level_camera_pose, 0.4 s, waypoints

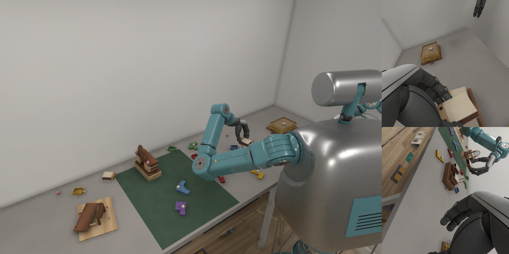R 752 687 1129, -9 91 41, -98 0 -20, 49, tips 15 15 124, 21 79 125, 4 79 125. L 272 700 1049, 28 93 -24, -65 0 -76, 35, tips 15 -20 125, 21 -69 125, 4 -70 125. Base. Camera 844, 0 51 86, 100 -1 0
R688672532491591541402500480049t500500500i500500500m500500500 L568675512528593476435500424035t500500500i500500500m500500500 B500500500

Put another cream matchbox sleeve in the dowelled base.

Rt500499500i500501500m500499500 L569677512522593471420500440020t501494499i500505499m500502499
